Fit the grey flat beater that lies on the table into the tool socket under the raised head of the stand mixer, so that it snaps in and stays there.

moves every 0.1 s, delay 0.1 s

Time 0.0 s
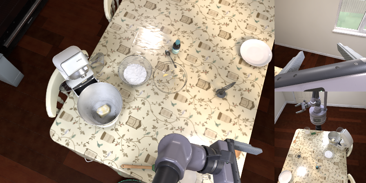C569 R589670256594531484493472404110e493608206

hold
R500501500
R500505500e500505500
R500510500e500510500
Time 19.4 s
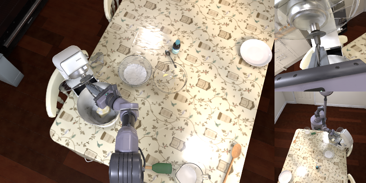C569 R443763359426535557565518574005e493689259

R498499501
R499500500
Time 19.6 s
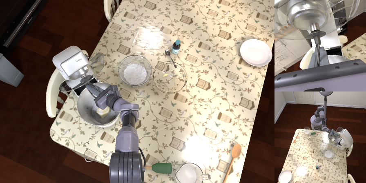C569 R443764359426534557565518574005e493689259

R500501499
hold
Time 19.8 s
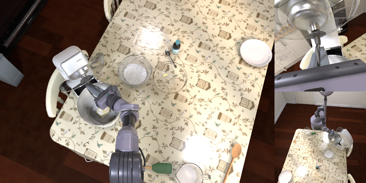C569 R443764359426534557565518574005e493689259

R501501499
hold
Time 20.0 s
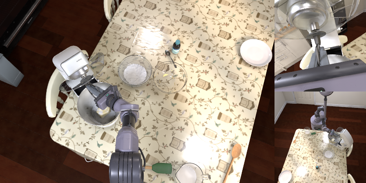C569 R443764359426534557565518574005e493689259

hold
hold
R492489510
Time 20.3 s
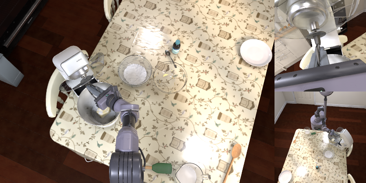C569 R443764359426534557565518574005e493689259

R487482517
R491488511
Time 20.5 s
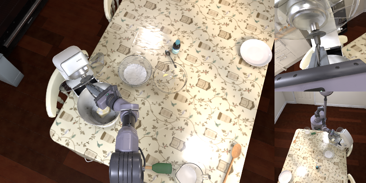C569 R443763359426535557565518574005e493689259

R500498499
R503501495
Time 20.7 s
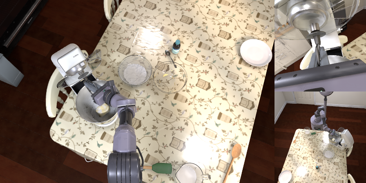C569 R441762362427538556566519573005e492689259

R499497500
R497496503
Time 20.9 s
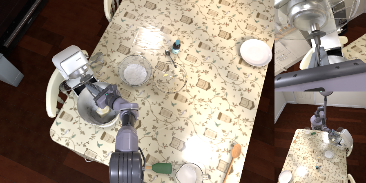C569 R443763359425533558565518574005e493689260

R498497501
R499498501
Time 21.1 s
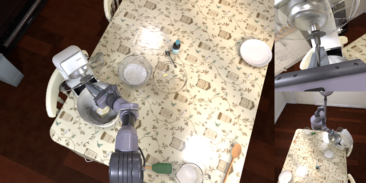C569 R442763360425533558565518574005e493689260

R499497501
hold
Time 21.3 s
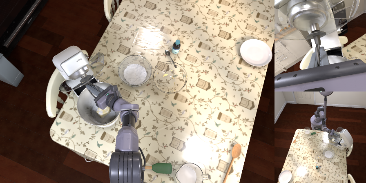C569 R443763359425533558565518574005e493689260

hold
R499499501
R500500500500500500500
R501501499
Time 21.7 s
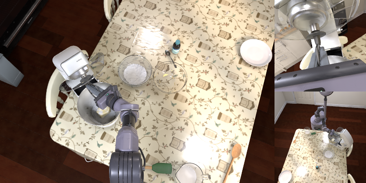C569 R443763359425533558565518574005e493689260

R501503498
hold
hold
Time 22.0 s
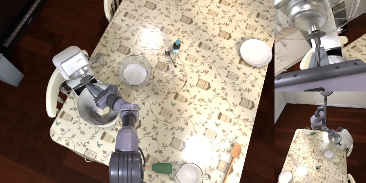C569 R443764359425533558565518574005e493689260

hold
R501501499
R500501500499500500540
hold
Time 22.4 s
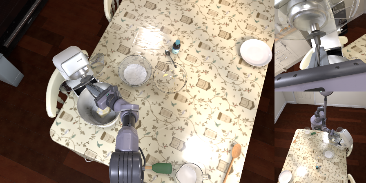C569 R443764359425533558565518574005e493689260

hold
hold
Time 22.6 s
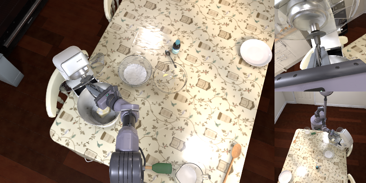C569 R443764359425533558565518574019e493689260

hold
hold
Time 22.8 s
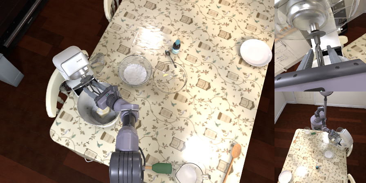C569 R443764359425533558565518574045e493689260

R501499500500500500540
R504498497500500500540
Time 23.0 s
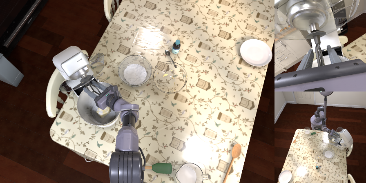C569 R443764359425533558565518574055e493689260

R508496494500500500540
R515493488500500500525
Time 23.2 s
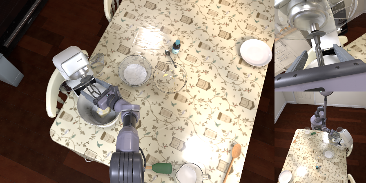C569 R444763358425533558565518574085e494689259

R522490482
R530485476
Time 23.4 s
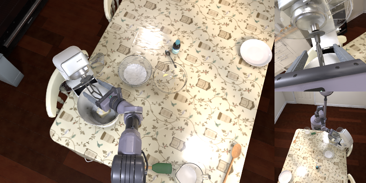C569 R448761355425533558565518574085e495687257

R535482473
R536480472
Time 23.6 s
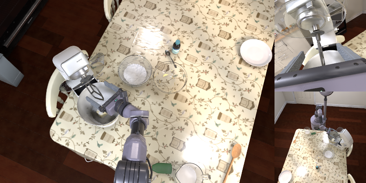C569 R455758350426533558565518573110e498684252

R533480474
R526483479
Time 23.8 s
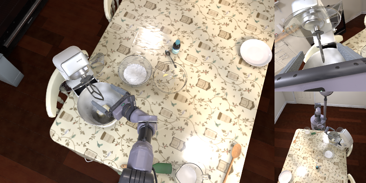C569 R463753343426533558565518573110e501681246

R519486486
R510493493
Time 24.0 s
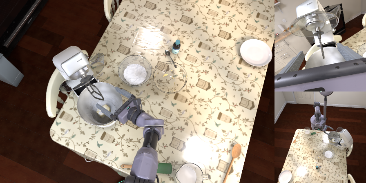C569 R468750339426533558565518573110e502678241

hold
R500500500
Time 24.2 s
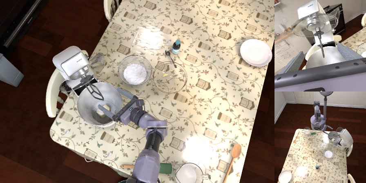C569 R470749338425533558565518574110e503677239

hold
hold
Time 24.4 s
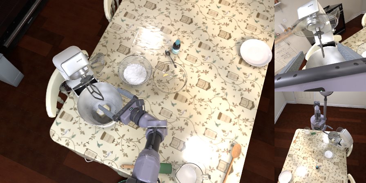C569 R470749338425533558565518574110e503677239

hold
hold
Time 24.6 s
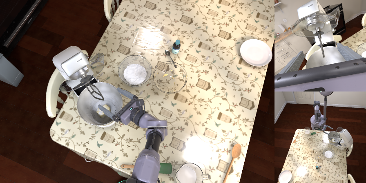C569 R470749338425533558565518574110e503677239

hold
hold
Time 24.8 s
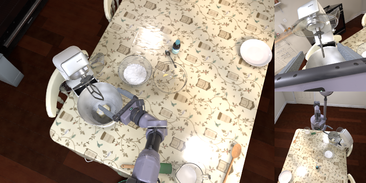C569 R470749338425533558565518574110e503677239

hold
hold
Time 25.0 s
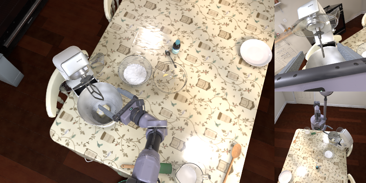C569 R470749338425533558565518574110e503677239

done
